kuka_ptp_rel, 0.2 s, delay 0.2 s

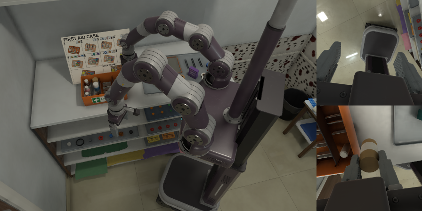R joints 2 47 22 66 0 46 53, 553 -204 163, -1 0 -100, -82 -57 0, 32. L joints -2 23 20 108 0 29 2, 418 179 212, 0 0 -100, 0 -100 0, 94. Torso joints 816. Base. Camera 48 684 1168, 21 -57 -80, -93 -37 2

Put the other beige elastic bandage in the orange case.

R: PTP_REL {A1 0.06, A2 -0.48, A3 0.23, A4 0.49, A5 0.04, A6 -0.32, A7 -0.09}
R: GRIP(21.8)
L: PTP_REL {A1 -0.09, A2 -0.37, A3 0.08, A4 0.39, A5 -0.06, A6 -0.19, A7 0.13}
SET_base({forward 34.4, left 24.3, turn_left 0.01})
